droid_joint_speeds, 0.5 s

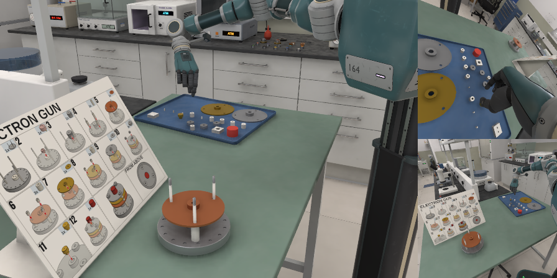R joints 69 98 -92 63 136 -91 -124, 264 -605 102, 0 1 -100, 15 99 1, 12, tips 15 27 124, 15 65 125, 6 44 75, -10 40 67, -21 39 59. Torso joints 750. Base. Camera 805 635 523, -40 -82 -41, -90 44 -1

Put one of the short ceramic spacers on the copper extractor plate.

[-0.15, -0.15, -0.23, -0.17, 0.22, 0.20, -0.26, 0.87, 0.000, 0.000, 0.000, 0.000, 0.000, 0.000, 0.000, 0.000, 0.000, 0.000, 0.000, 0.000, 0.000, 0.000, 0.000, 0.000, 0.000, 0.000, 0.000]
